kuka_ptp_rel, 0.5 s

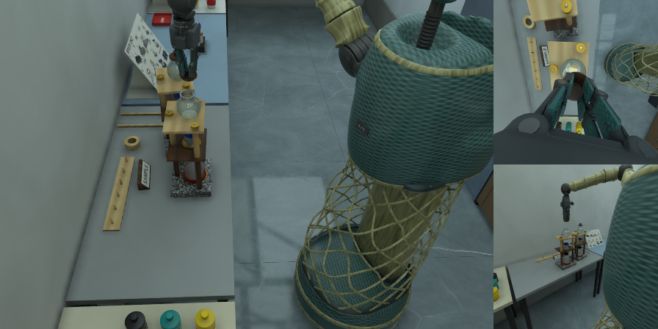R joints 161 44 20 109 -50 -73 157, 648 -371 1257, 0 0 -100, -79 61 0, 19. Torso joints 714. Base. Camera 993 786 1972, -32 -65 -69, -91 42 2

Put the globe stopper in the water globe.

PTP_REL {A1 -2.51, A2 -0.05, A3 -0.76, A4 0.61, A5 -1.57, A6 3.15, A7 0.50}
GRIP(8.5)
SET_torso({t1 -0.9})
